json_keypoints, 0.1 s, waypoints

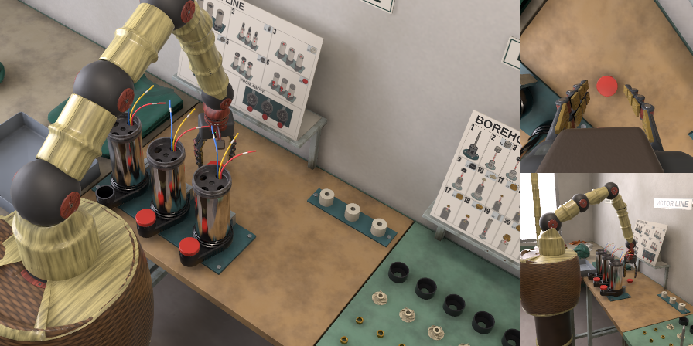R 647 97 64, 9 12 -99, 76 -65 -1, 74. Base. Camera -481 -851 1594, 56 39 -73, 60 -80 4
{"arm": {"points": [635.4, 82.4, 182.7, 611.0, 127.3, 64.4, 682.1, 66.1, 63.7]}, "base": [0.0, 0.0, 0.000]}

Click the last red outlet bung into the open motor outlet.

{"arm": {"points": [634.9, 81.9, 153.0, 611.1, 126.8, 34.6, 682.3, 65.7, 34.4]}, "base": [0.4, 0.3, -0.001]}
